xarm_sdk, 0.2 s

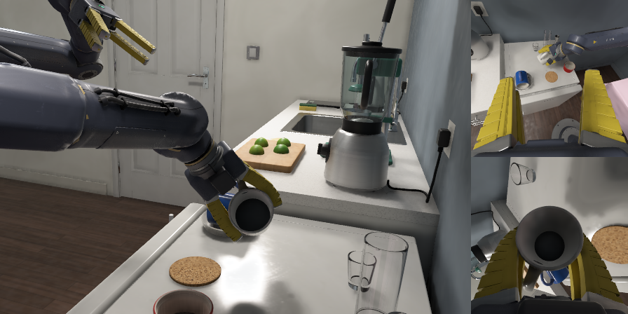R 773 70 118, 56 32 -76, -74 -23 -64, 74. L 496 233 400, 71 -49 -51, -44 -87 22, 110. Camera 760 -645 438, -4 96 -28, 100 5 4
right.set_servo_cartesian([773.1, 70.0, 118.4, -140.2, 5.9, -67.8])
right.set_gripper_position(574)
left.set_servo_cartesian([495.7, 233.2, 399.8, 157.3, -56.1, -7.8])
left.set_gripper_position(849)

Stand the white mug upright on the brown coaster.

right.set_servo_cartesian([728.1, 64.7, 117.8, -143.4, -16.5, -54.5])
right.set_gripper_position(444)
left.set_servo_cartesian([495.6, 233.1, 399.8, 157.4, -56.1, -7.8])
